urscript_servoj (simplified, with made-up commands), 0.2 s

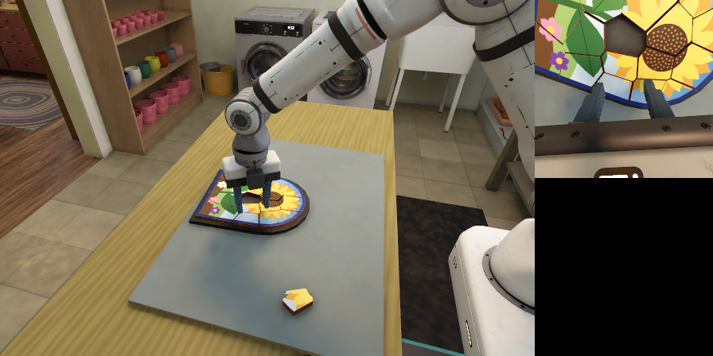R joints 3 33 99 1 48 55, 609 -1 59, 0 0 -100, -85 -53 0, 49. Torso joints 492. Camera 423 511 539, 23 -77 -60, -96 -28 -1
servoj([0.0445, 0.5726, 1.7318, 0.0216, 0.8352, 0.9555])
rq_move(141)
set_torso([0.492])

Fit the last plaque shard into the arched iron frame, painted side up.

servoj([-0.0306, 0.4967, 1.8405, 0.0203, 0.8009, 1.0766])
rq_move(116)
